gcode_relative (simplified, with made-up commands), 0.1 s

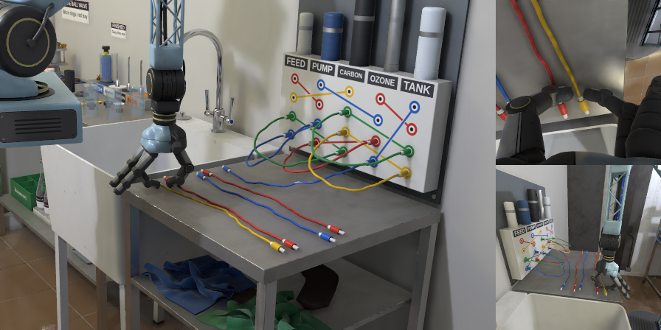R 436 220 857, -1 3 -100, -100 0 1, 15, tips 0 -20 158, 30 125 157, 0 18 160, -30 122 159. Base. Camera -33 -1335 1436, 40 87 -30, 91 -40 5

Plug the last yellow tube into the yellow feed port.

G91 G1 X-2.4 Y3.7 Z-2.2 A0.0 B0.0 C0.0 S15.1
